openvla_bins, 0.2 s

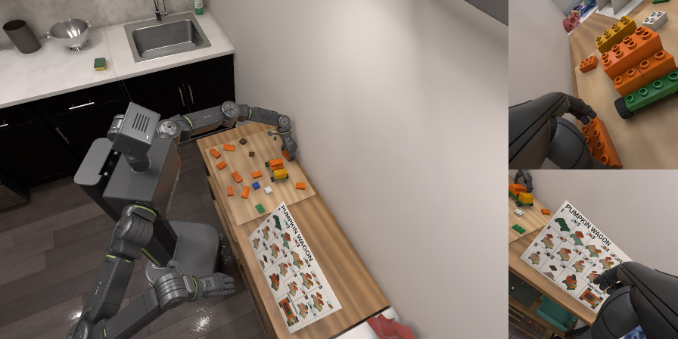R -124 363 856, -2 55 84, 94 -26 20, 81, tips 13 -10 103, 18 89 104, 3 90 105, -11 90 102, -24 88 86. L 181 -81 1518, -3 55 83, -55 -71 45, 67, tips 13 0 105, 20 -80 106, 5 -79 105, -9 -34 55, -18 -33 50. Base. Camera 2068, 2 -55 -83

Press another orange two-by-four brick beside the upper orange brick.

128 128 128 128 128 128 255 128 128 128 128 128 128 128 128 128 128 128 128 128 128 128 128 128 128 128 128 128 188 128 125 128 128 131 128 128 131 128 128 128 128 128 128 128 128 128 128
